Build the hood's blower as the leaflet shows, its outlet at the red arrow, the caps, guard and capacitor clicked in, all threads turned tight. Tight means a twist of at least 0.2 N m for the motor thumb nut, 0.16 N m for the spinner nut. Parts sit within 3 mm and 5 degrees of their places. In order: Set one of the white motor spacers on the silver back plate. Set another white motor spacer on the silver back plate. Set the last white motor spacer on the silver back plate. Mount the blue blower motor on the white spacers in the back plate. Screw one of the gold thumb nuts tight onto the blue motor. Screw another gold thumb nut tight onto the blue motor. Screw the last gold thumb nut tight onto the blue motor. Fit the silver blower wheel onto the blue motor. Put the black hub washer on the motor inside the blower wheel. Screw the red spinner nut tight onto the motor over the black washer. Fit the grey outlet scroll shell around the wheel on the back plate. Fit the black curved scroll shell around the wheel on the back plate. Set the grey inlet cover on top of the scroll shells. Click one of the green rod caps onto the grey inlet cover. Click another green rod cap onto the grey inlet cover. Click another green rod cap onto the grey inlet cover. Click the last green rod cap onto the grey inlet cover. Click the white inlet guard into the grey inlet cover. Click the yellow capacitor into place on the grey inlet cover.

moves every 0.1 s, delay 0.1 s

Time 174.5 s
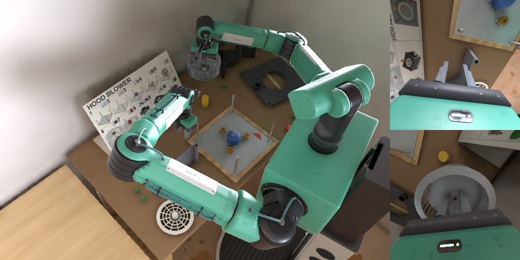C555 R512780536500600501401500514025e602747532 L488782448499600500571500430034e459692366

R520493451e513490504
R520497450e510497502
R520498450e505502500
R520498450e503495501
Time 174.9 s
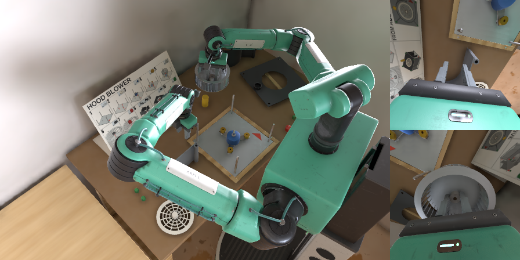C555 R520778516500600501401500514025e608743534 L488782448499600500571500430034e459692367

R520499449e500493501
R520499450
R520498450
R520499450
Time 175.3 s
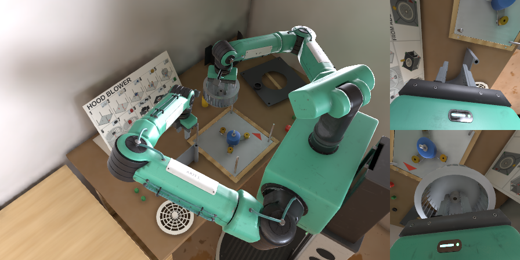C555 R528777495500600501401500514025e609742534 L488782448499600500571500430034e459692367

R519500450e487498499
R519503452e485493499
R517508456e484499498
R515514461
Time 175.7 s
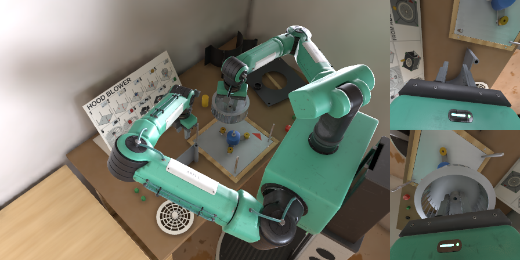C555 R537779472500600501401500514025e603741534 L488782448499600500571500430034e459692367

R512522470
R508526479
R505525488
R502520494
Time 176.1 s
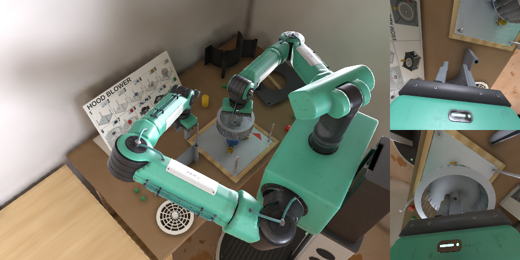C555 R541790463501600500401501514025e600748532 L488782448499600500571500430034e459692367

R501511498
hold
hold
hold
R500502499
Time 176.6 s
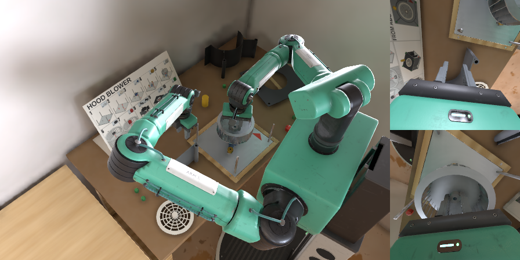C555 R541793463501600500401501514025e601750531 L488782448499600500571500430034e459692367

R500506498
R500507498
R500505499
R501502499
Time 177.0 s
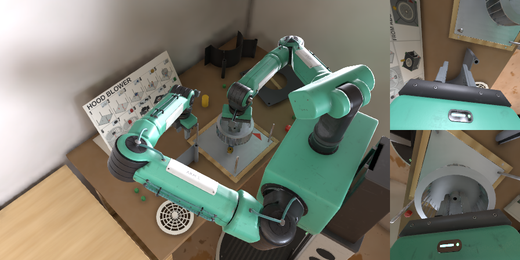C555 R540796462501600500401501514025e601751531 L488782448499600500571500430034e459692367

hold
hold
hold
R500503499
R500507499
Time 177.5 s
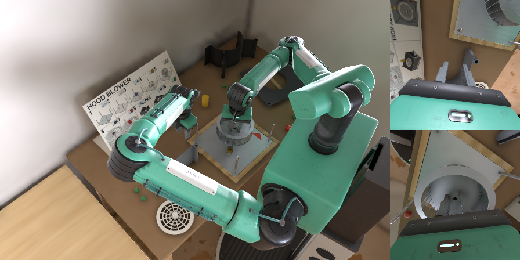C555 R541796462501600500401501514025e601751531 L488782448499600500571500430034e459692367

R501509499
R501508499
R500508499
R500508498
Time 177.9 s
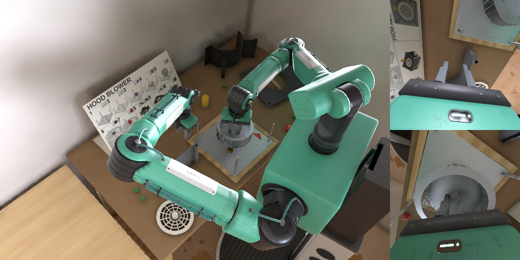C555 R541800463501600500401501514025e602753530 L488782448499600500571500430034e459692367

hold
R500500499
hold
hold
R500500499500500500510
